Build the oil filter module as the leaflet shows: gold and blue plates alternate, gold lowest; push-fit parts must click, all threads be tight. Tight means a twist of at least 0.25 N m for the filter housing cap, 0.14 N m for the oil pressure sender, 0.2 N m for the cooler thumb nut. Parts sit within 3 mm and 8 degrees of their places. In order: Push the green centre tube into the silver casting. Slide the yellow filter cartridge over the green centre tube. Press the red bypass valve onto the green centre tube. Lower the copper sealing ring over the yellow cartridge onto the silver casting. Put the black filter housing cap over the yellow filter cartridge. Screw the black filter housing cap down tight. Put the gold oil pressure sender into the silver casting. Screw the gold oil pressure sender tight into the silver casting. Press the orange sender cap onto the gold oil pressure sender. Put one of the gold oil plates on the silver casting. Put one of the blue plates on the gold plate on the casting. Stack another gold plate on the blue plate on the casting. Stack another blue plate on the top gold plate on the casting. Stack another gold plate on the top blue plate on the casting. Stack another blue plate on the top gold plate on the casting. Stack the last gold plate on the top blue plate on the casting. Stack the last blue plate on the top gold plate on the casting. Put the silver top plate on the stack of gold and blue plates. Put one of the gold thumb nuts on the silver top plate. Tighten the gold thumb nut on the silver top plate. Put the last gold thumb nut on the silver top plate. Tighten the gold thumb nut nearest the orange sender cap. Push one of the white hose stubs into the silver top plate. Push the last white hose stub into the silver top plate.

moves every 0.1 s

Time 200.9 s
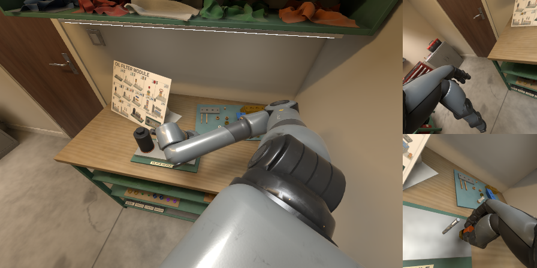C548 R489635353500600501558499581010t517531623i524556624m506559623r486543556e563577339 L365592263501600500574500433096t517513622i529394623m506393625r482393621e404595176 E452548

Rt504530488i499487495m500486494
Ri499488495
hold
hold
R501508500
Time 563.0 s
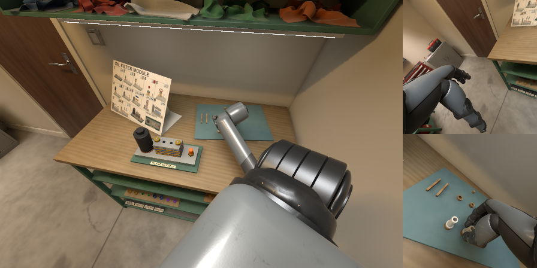C548 R538645392500600500519500598010t517532623i525559624m506556625r487540567e559620285 L365592263501600500574499433096t517513622i529394623m506393625r482393621e404595175 E452548

Ri500496500m500501499
Ri500496500
Ri500496500
Rt500501500i500501500
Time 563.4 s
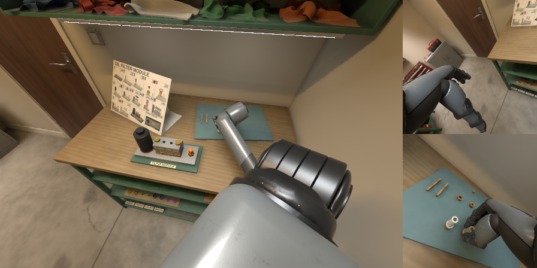C548 R538645392500600500519500598010t517530623i524556625m506557624r487540567e559620285 L365592263501600500574499433096t517513622i529394623m506393625r482393621e404595175 E452548

Rt500505499i500499499m500499499r500500499
Rt500506499m500498499r500500497
R500496500
R500489500r500500497
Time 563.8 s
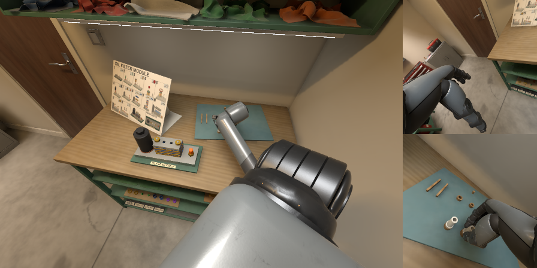C548 R538644392500600500519500598008t517532623i524556624m506557624r487540564e559620285 L365592263501600500574499433096t517513622i529394623m506393625r482393621e404595175 E452548

R496478498t501504499i500497499m500498499r500500497e503497506
R489467494t501505499i500496499m500497499r500500497
R477465489t501506499r500500497
R464470484t501507498m500497499r500500497
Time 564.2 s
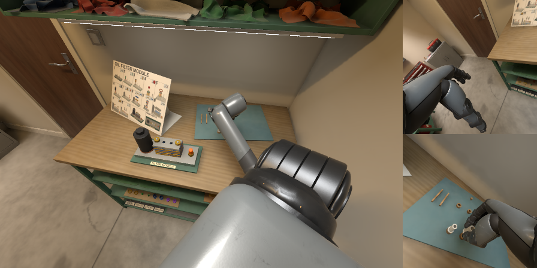C548 R531631388500600501519499598007t517533623i524556624m506556624r487540560e558619288 L365592263501600500574499433096t517513622i529394623m506393625r482393621e404595175 E452548

R456477481t501508498i500496499m500497499
R452484479t501509497i500495498m500496498r500501498
R451489478
R450490478t501510497i499493498m500494498r500501499e480503507
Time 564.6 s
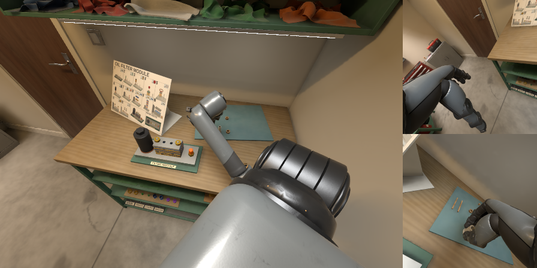C548 R510624379500600501519499598006t517534623i524556624m506556624r487541558e550621290 L365592263501600500574499433096t517513622i529394623m506393625r482393621e404595175 E452548

R450491478r500501499
R451491478
R451491478
R450491478
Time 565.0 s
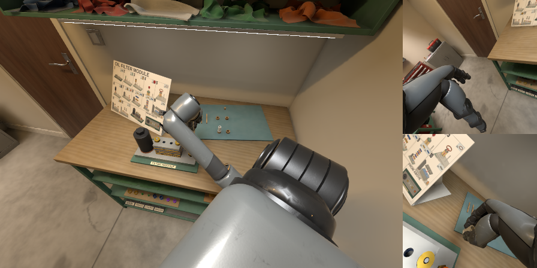C548 R491621371500600501519499598005t517533623i524555625m506555624r487542557e540622293 L365592263501600500574499433096t517513622i529394623m506393625r482393621e404595175 E452548

R450491478
R451492478e469497508
R453494479e471496507
R458497481
